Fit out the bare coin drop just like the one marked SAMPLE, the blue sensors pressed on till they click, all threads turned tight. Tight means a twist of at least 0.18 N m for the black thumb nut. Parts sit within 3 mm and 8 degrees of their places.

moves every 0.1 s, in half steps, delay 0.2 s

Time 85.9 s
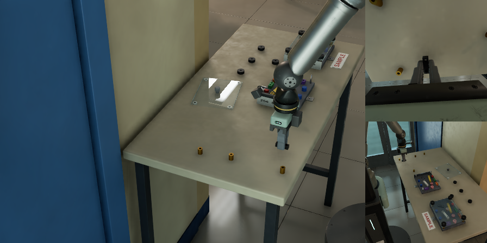C534 R568753584500600500545500589011e623620589

R519498617500530500500
R523498617500528500500
R521500617502528500500
R521502617502530498500
R521502617500530498500
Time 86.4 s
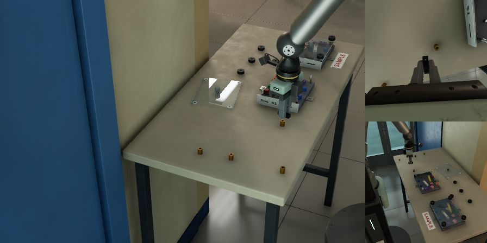C534 R574745616499600499568501574011e626613603

R521502615500528500500
R518512601500526500500
R515526581502520500500
R509532548502512500500
R503532516
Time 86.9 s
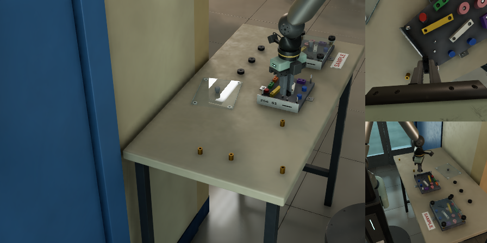C534 R579746647500600499585500552011e621613617

R500520502
hold
R500500498
hold
hold
